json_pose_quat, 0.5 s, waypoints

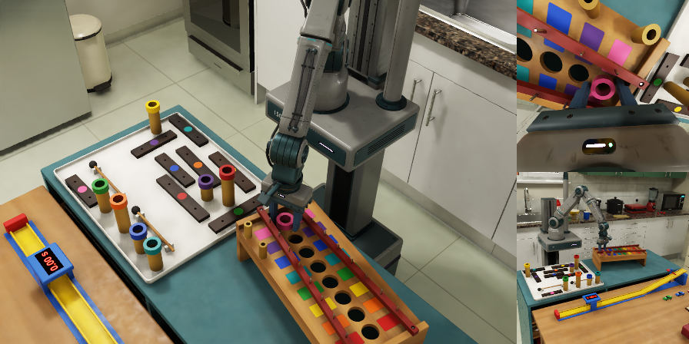R 461 273 138, 1 0 -100, 31 -95 0, 50. Base. Camera 1129 944 1181, -48 -55 -68, -75 66 0
{"arm": {"position": [0.461, 0.273, 0.138], "rotation": [0.000, -0.987, -0.158, -0.004], "gripper": 0.050}, "base": [0.000, 0.000, 0.000]}

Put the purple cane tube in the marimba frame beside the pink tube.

{"arm": {"position": [0.461, 0.273, 0.151]}}
